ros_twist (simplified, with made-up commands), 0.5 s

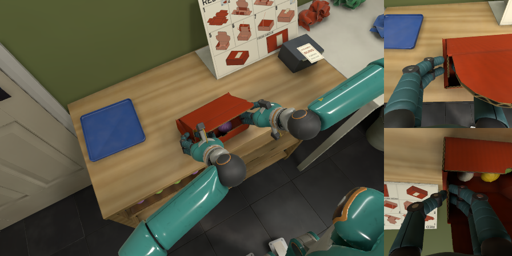R 542 4 898, 75 12 -64, -21 97 -6, 0, tips 0 -8 145, 12 8 147, -12 6 147. L 522 200 896, 77 6 -64, 1 -100 -8, 13, tips 0 16 145, 12 -15 147, -12 -14 146. Base. Camera 223 304 1531, 46 -16 -88, -41 -91 -5

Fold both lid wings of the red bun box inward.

right_twist: {linear: {x: 0.000, y: 0.000, z: 0.000}, angular: {x: 0.00, y: 0.00, z: 0.00}}
right_gripper: {position: 0.000}
right_thumb: {thumb_x: 0.000, thumb_y: 0.000, thumb_z: 0.000}
right_index: {index_x: 0.000, index_y: 0.000, index_z: 0.000}
right_middle: {middle_x: 0.000, middle_y: 0.000, middle_z: 0.000}
left_twist: {linear: {x: -0.037, y: 0.006, z: 0.029}, angular: {x: 0.00, y: 0.00, z: 0.00}}
left_gripper: {position: 0.029}
left_thumb: {thumb_x: 0.000, thumb_y: 0.008, thumb_z: 0.000}
left_index: {index_x: 0.000, index_y: -0.008, index_z: 0.000}
left_middle: {middle_x: 0.000, middle_y: -0.008, middle_z: 0.000}
cmd_vel: {linear: {x: 0.000, y: 0.000}, angular: {z: 0.000}}
